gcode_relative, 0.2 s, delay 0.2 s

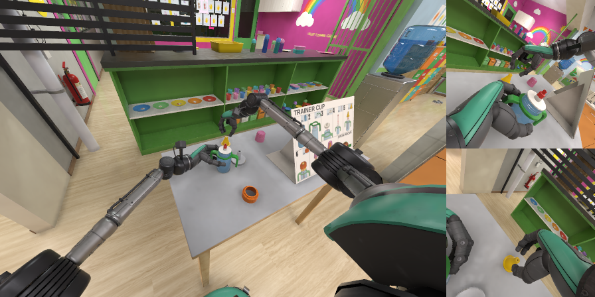R 651 -346 90, 3 2 -100, 92 38 3, 27, tips 15 26 124, 24 68 125, 7 68 125, -10 40 66, -21 39 60. L 527 -261 66, -42 -86 -29, -90 44 -1, 55, tips 15 -10 125, 21 -80 125, 5 -80 126, -12 -78 122, -27 -75 109. Base. Head -27 33. Camera 142 -40 489, 66 -38 -65, -45 -89 6

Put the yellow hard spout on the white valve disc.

T1 G91 G1 X2.2 Y-0.7 Z-1.4 A0.0 B0.0 C0.0 S26.9
T2 G91 G1 X0.0 Y0.0 Z0.0 A0.0 B0.0 C0.0 S39.9
